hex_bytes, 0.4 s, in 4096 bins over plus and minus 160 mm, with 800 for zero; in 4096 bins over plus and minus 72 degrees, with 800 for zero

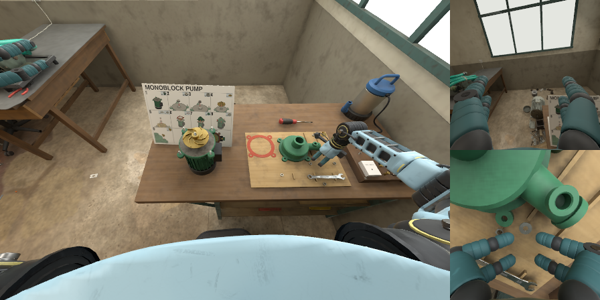R 462 648 355, 0 100 0, 79 0 61, 27, tips 19 -21 109, 19 21 109, -19 22 109, -19 -21 109. L -456 147 321, -12 7 99, 98 14 11, 112, tips 19 66 131, 19 -66 131, -19 -66 131, -19 66 131. Base. Camera 675, 0 84 54, 100 0 0

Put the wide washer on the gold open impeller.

7FC8088CF800800800C298008008008008008008008008008008008007FF801804800800800000800800800800800800800800800800800800800800800
